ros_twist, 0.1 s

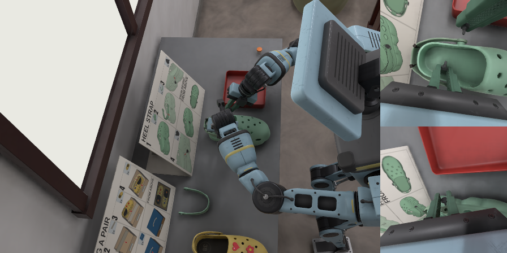R 501 -266 67, 51 4 -86, -86 10 -51, 15. L 538 -161 60, 8 -35 -93, -98 12 -13, 15. Base. Camera 475 583 1341, 13 -51 -85, -99 -3 -13

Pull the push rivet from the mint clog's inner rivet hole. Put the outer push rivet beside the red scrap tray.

right_twist: {linear: {x: 0.011, y: -0.064, z: 0.000}, angular: {x: -0.19, y: 0.06, z: 0.26}}
right_gripper: {position: 0.000}
left_twist: {linear: {x: -0.007, y: -0.008, z: 0.060}, angular: {x: 0.00, y: 0.00, z: 0.00}}
left_gripper: {position: 0.000}
cmd_vel: {linear: {x: 0.000, y: 0.000}, angular: {z: 0.00}}
